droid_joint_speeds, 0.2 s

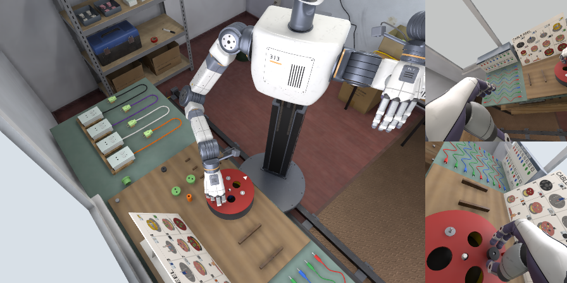R joints 18 31 -41 107 30 -63 9, 488 -101 106, 0 0 -100, 81 59 -1, 28, tips 14 25 124, 24 68 126, 6 69 125, -10 40 63, -21 39 57. L joints 129 88 -58 143 119 -110 60, 249 301 568, 0 0 -100, -100 0 0, 96, tips 15 12 123, 21 -106 124, 4 -106 125, -13 -107 122, -28 -104 102. Torso joints 825. Base. Camera 908 164 1177, -49 -32 -81, -46 89 -7

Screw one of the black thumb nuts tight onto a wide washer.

[0.68, 0.29, -0.48, -0.54, 1.93, 0.22, -2.37, 0.69, 0.000, 0.000, 0.000, -0.003, 0.009, -0.001, 0.000, 0.000, 0.000, 0.000, 0.000, 0.010, -0.004, 0.002, 0.008, 0.00, 0.07, 0.01, -0.01, 0.01, 0.00, -0.06, 0.00, 0.000, 0.000, 0.000, 0.000, 0.000, 0.000, 0.000, 0.000, 0.000, 0.000, 0.000, 0.000, 0.000, 0.000, 0.000, -0.001, 0.000, 0.000, 0.00]
